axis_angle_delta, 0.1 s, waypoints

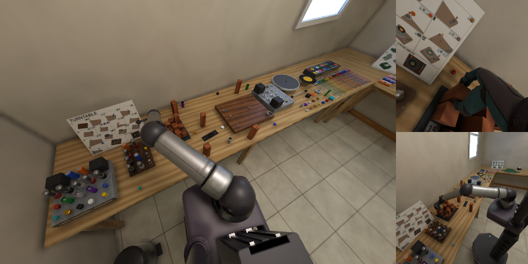R 716 325 120, 2 3 -100, 96 27 2, 35, tips 15 20 124, 24 70 125, 6 70 125, -10 42 56, -22 42 51. Base. Camera 14 140 924, 56 -13 -82, -23 -97 0

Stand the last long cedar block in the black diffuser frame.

position: 0.0 0.0 0.0; rotation: -0.97 -0.17 0.16 0.8; gripper: 2.1; thumb: 0.2 2.0 -0.5; index: -0.1 -0.9 -0.2; middle: -0.1 -1.0 -0.3; ring: 0.0 0.0 0.0; little: 0.0 0.0 0.0
base: 0.0 0.0 0.0
